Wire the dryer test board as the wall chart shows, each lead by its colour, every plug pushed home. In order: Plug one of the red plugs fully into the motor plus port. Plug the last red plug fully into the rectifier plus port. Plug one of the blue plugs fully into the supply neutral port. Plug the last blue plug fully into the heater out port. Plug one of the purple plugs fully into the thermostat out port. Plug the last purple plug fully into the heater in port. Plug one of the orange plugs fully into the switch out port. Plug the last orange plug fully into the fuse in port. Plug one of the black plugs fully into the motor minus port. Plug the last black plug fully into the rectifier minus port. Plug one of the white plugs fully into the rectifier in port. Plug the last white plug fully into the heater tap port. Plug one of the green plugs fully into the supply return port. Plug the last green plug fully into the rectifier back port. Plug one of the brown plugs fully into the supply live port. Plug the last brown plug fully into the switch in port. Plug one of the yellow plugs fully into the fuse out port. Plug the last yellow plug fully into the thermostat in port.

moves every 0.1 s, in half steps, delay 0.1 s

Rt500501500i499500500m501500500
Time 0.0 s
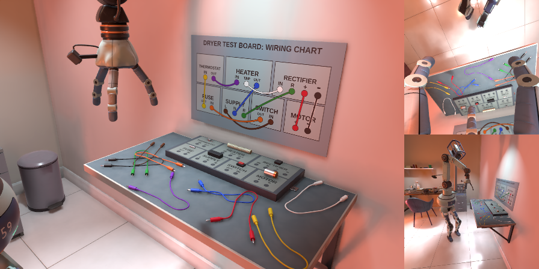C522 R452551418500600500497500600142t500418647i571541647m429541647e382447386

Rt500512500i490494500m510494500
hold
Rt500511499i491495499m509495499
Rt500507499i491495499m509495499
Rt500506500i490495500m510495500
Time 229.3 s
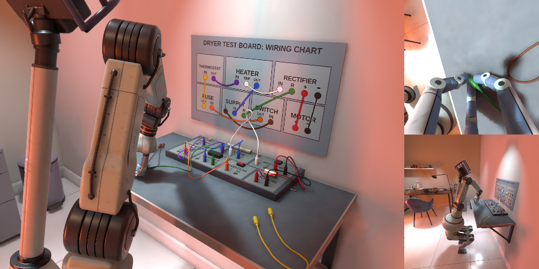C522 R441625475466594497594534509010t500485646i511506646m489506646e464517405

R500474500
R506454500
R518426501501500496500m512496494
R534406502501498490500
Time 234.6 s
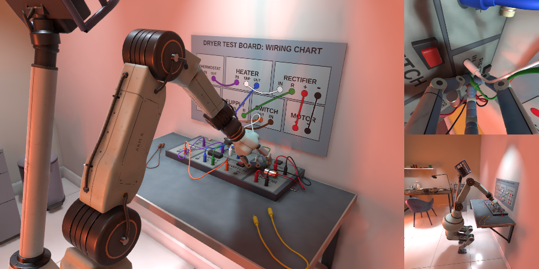C522 R554617478567572517571431516008t500489644i511506647m489506646e474521409

R501502499495494509500t500493502i505503500m495503500
R503500500491488516500t500493502i505503500m495503500
R506496500488484522500i505503500
R506494500487484526500
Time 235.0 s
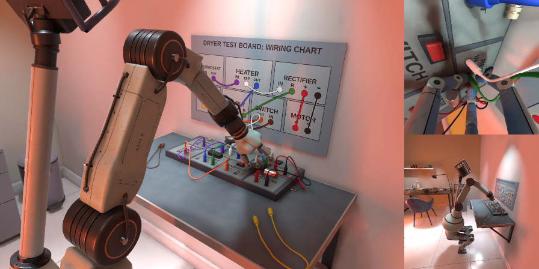C522 R554617478561577517574436522018t500483646i515509646m485508646e475521408

R506494500487482526500t500497501i501500500
R504492501487480526500t500499500i499499500
R503492500485480527500t500501500m501500500
R503490503485480527500m501500501
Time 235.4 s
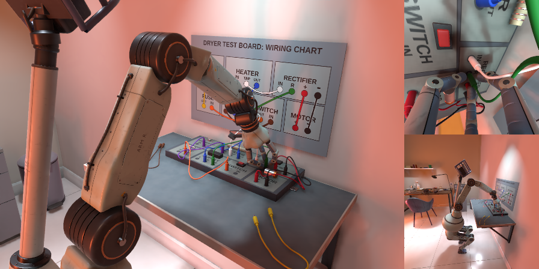C522 R555616478543589516580454538023t500480647i517510646m483509646e478522409

R503490503485480527500m501501501
R504490501485478527500
R506488503485480527500m502504500
R507488504485480527500
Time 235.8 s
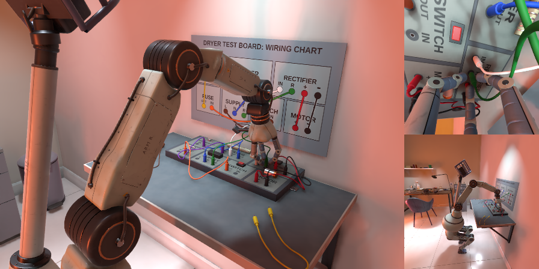C522 R555614478519598509580479556021t500481647i516509646m483506647e484526413

R506490503485480524500m502506500
R506492500488484519500m501506501
R503496500492490514500
Rm499503501
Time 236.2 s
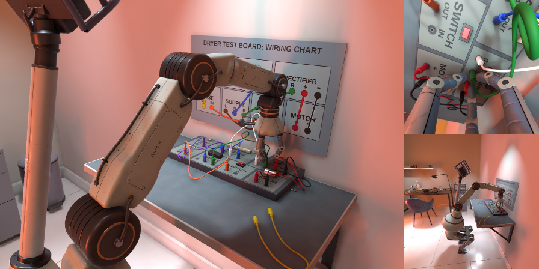C522 R555612478503600502574496567020t500481647i516509646m486509646e491533418

R500500500
Rm498501500
hold
Rm498500500
hold
R501500501t500505500i496498500m503496500
R501498501
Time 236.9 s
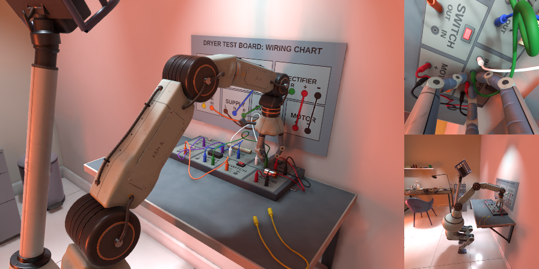C522 R555612478500600500573500568021t500481647i516509646m485511646e493535419

R501496501t500505500
R501498501t500505500i496498500m504497500
Ri496498500m504497500
Rt500503498i496498498m504497498
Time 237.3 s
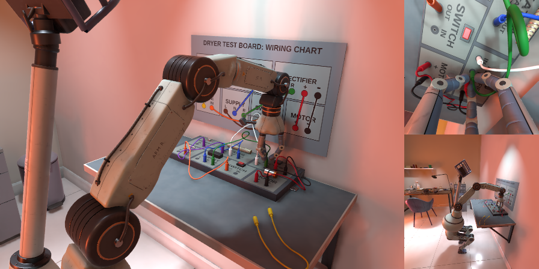C522 R555611478500600500573500568012t500487647i513507646m487508647e493535419

R500504500t500512494i485491491m515491491
R500508500t500504498i495497497m506497497
R500512500t500509496i487493493m513493493
R500518500t500515491i479489485m521489485
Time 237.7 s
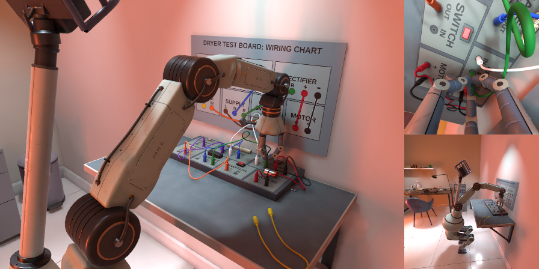C522 R556612478500600500573500568001t500493645i508504645m492504645e493535419

R500524500t500516491i479488485m522488484
R500526500t500515491i480489486m521489485
R501524499t500514492i481490487m520489486
R501528499i482490488m519489487
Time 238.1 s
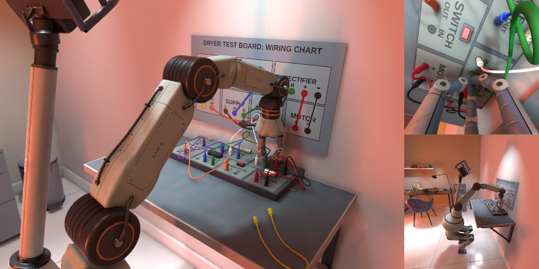C522 R555613478501600501573499568000t500493644i507504644m492504645e493535420

Rt500513493
R501528499
R501522499t500511494i484492490m517491489
R501508499t500502498i494497496m507496495
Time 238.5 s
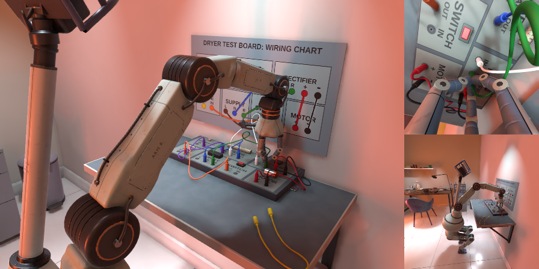C522 R555613478501600502573498568000t500493644i507504644m492504645e493535419

R501502499t500492501i505503501m496503500
R501500499t500488502i509506502m492505502
R500496500t500488503i509507503m490506503
R500494500t500493502m491506503
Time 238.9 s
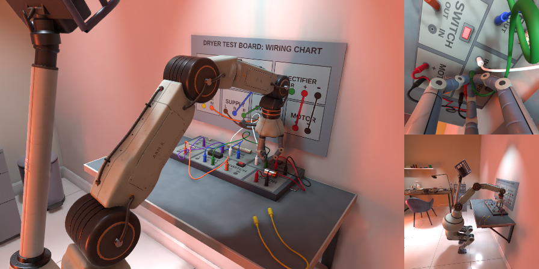C522 R556613478500600501573500568012t500485646i513507645m489506645e493535419

Rt500498500m493505501
Rm495503501
Rt500501500
hold
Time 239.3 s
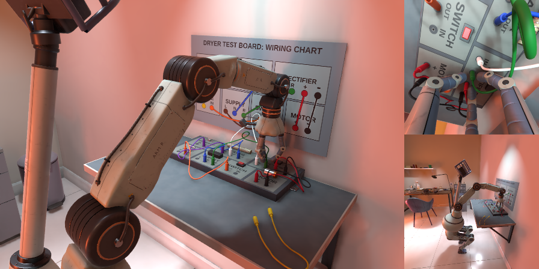C522 R555612478500600500573500568024t500481647i517510647m481511647e493535419

Rm499500500
R500496500
R500492500i499500500m500499500
R500482500m500499500
R500466500m501499500
R498442496m502499500
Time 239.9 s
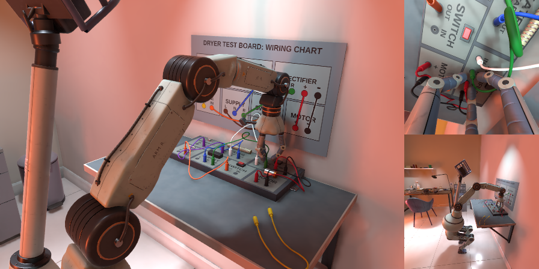C522 R556610478500600500573500568023t500482647i517510647m481511647e493535419

R496414493501498499500
R481406482500490494500
R458416466500474489500
R434438459500456486500
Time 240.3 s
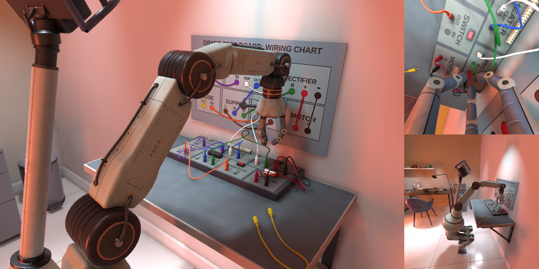C522 R554594476502600501571498570022t500482647i516510647m483510647e489531416

R416462464495440485500
R405482476491426486500
R401494491491420486500
R403500507492418485500
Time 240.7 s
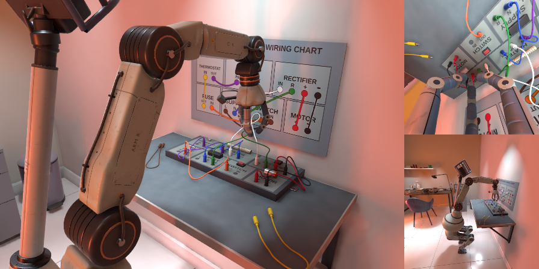C522 R537584469513599502534494594022t500482647i516510647m483510647e472518402

R403504518494414486500
R407506528494414486500
R413508534495414485500
R415510538495414485500
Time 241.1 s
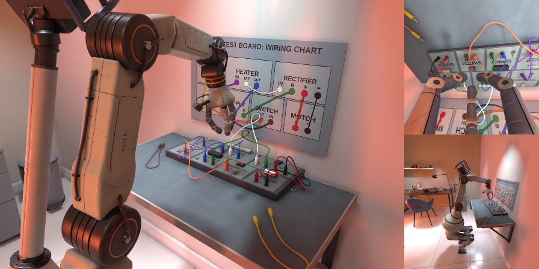C522 R516585472523597509470499595022t500482647i516510647m483510647e462513390

R418512541497414483500
R418514546498414482500
R421516549497416480500
R421518552495416479500
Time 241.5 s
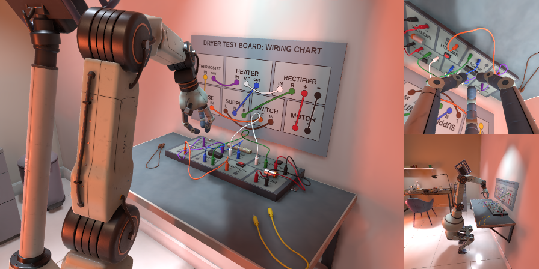C522 R497587482527594522418510556022t500482647i516510647m483510647e462512385

R424522554497416477500
R424526557496416475500
R425528559496418472500
R428534561496420472500
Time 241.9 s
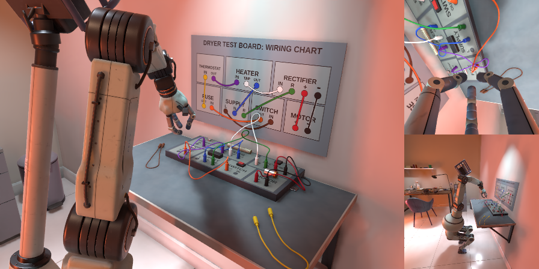C522 R480592494525590536404528496022t500482647i516510647m483510647e463513388

R432540563496420472500
R435546563495422470500
R440554564495424468500
R451552569498432470500
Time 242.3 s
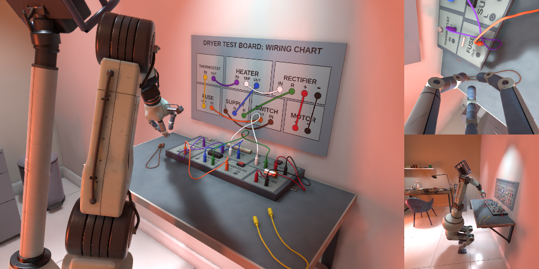C522 R464600508520586546432547443022t500482647i516510647m483510647e463515399

R464540579501444476500
R481536570501462482500
R497540547498482490500
R506534525
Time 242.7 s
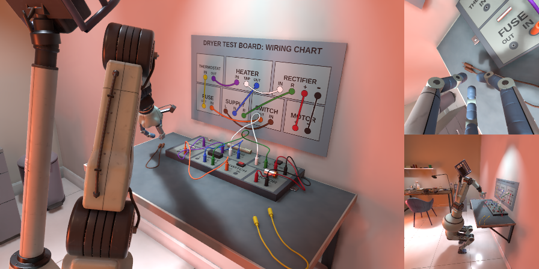C522 R455610524516584553473555421022t500482647i516510647m483510647e460520414

R506520511500500500500
R503510503
R501504501500502500500
hold
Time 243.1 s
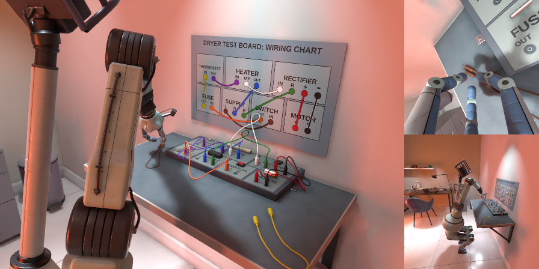C522 R456615527516584552475555420022t500482647i516510647m483510647e460522419

R500500500
hold
R497502500t500502499i497498499m503498499
R494508503t500506498i493495497m507496497
R489520506503500497500t500502499i498498499m503498499
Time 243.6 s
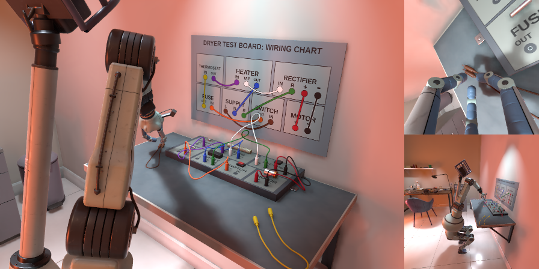C522 R456616527516584552474554420020t500482646i515509647m484509647e459523419

R483532509507500496500t500504499i495497498m505497498
R485534508507500498500t500499501i501500501m499500501
R492530503t500502499i496498498m503498498
R499524501t500498501i503502501m498501501
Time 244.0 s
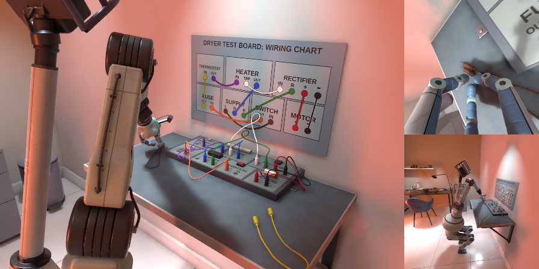C522 R453622529518582555475558422011t500486646i511506645m488507645e458524423

R503516503t500502499i498499499m502499499
R506510505t500504499i495497498m505497498
R507506510t500507497i491495496m509495496
R506502511
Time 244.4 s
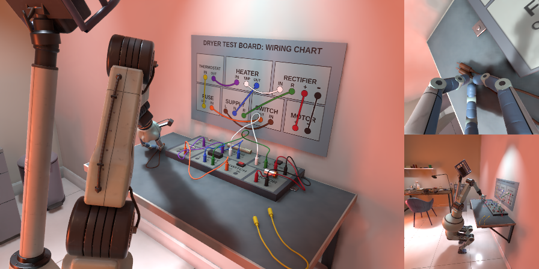C522 R453625530518582555475558422005t500488645i509505644m491505644e458526425

R506500511t500495502i506504503m494503503
R504500507t500494503
Rm494504503
Ri504502502
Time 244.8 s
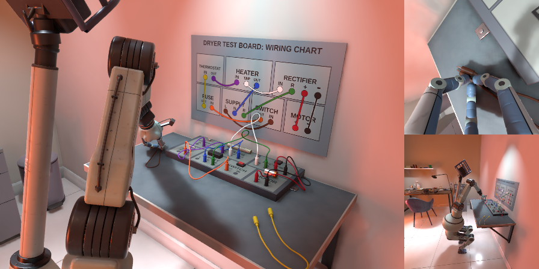C522 R454625532518582555475558422010t500486646i511506645m489506645e458527426

Rt500504500i498499501m503499501
Rt500505500m503499501
R500502500t500505500i497498501
Rt500505500i496498500m504498500
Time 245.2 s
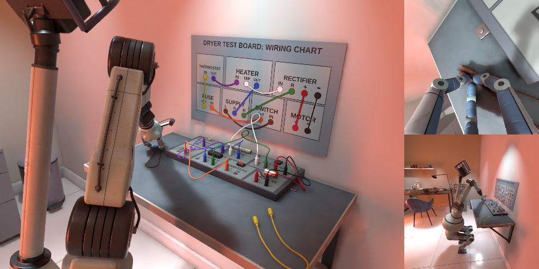C522 R454625532518582555475558422007t500489646i510506646m490505647e458527426

Rt500503500i496498500m505498500
Rt500499500i496498500
Ri495497500m501500500
Ri494497499
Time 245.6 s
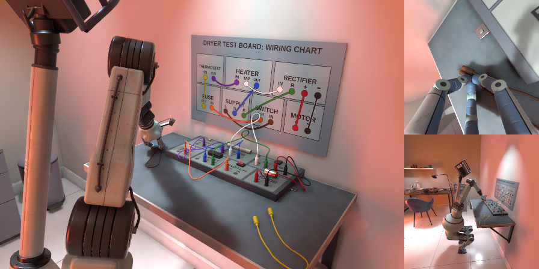C522 R454625532518581555475558422003t500489647i508504647m492504647e458527426

Ri494497499
Rt500503499i496498498m505499498
R497502500500502500500t500506497i492496495m510496495
R496500496501506499500t500507497i491496494m511496495
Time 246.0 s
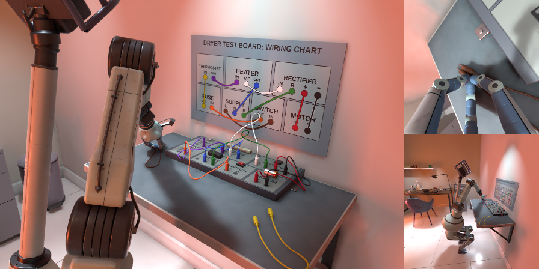C522 R454625532518582555475558422002t500489647i506503648m491503647e458527426

R488500489500514500500
R484500482500524500500
R481500479499528499500
R480500478499530499500
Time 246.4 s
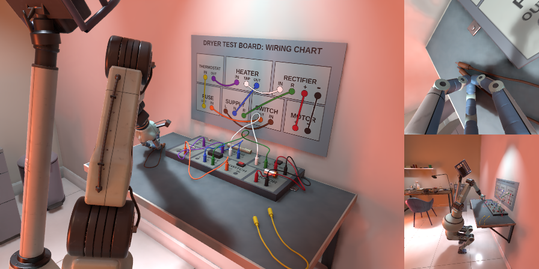C522 R452625529525581553465558427000t500491646i506502647m493503647e456526426

R481500479500526500500
R487500485500518500500
R493500490500510500500
R497500497500504500500
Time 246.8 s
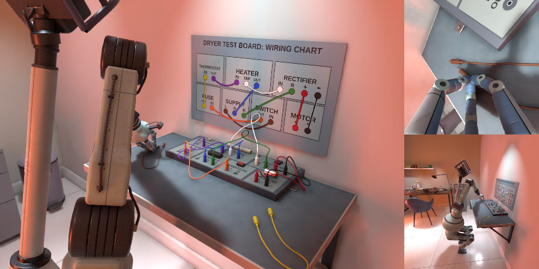C522 R449625525533581548454558433000t500491646i506502647m493503647e453527427

R500500500
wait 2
Rt500503498i493497496m507497496
Rt500498500i500501498m501501498
Rt500492500i508505499m494505499
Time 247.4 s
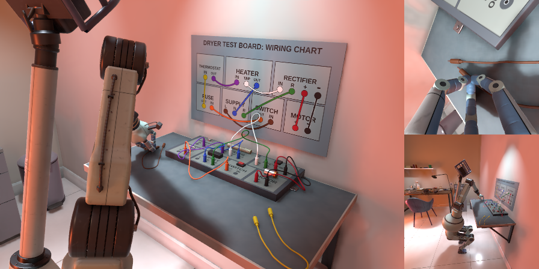C522 R448625525534581547453558434000t500491646i506502647m493503647e453527427

Rt500491501i510507500m491507500
Ri510507500m491507500
Ri506504500m494504500
Rt500499500m496502501
